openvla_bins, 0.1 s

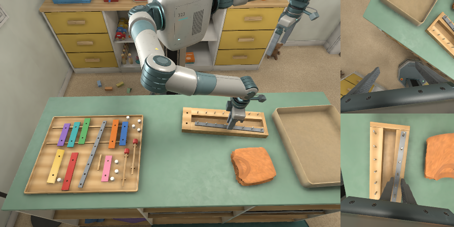R 287 52 947, 2 57 82, -14 81 -56, 26. L 541 -340 998, 1 57 82, -73 57 -38, 128. Base. Camera 1658, -1 -57 -82

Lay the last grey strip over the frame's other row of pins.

113 127 123 128 133 136 52 128 128 128 128 128 128 255 128 128 128
